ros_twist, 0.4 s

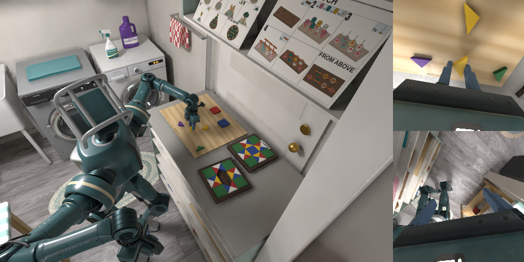R 307 -370 313, 0 0 -100, 0 -100 0, 110. L 305 448 71, -1 0 -100, 63 -78 -1, 29. Base. Camera 527 -572 1099, -13 69 -72, 98 19 0

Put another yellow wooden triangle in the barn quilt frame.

right_twist: {linear: {x: 0.000, y: 0.000, z: 0.000}, angular: {x: 0.00, y: 0.00, z: 0.00}}
right_gripper: {position: 0.110}
left_twist: {linear: {x: 0.142, y: -0.180, z: -0.001}, angular: {x: 0.01, y: -0.01, z: -0.03}}
left_gripper: {position: 0.027}
cmd_vel: {linear: {x: 0.000, y: 0.000}, angular: {z: 0.000}}
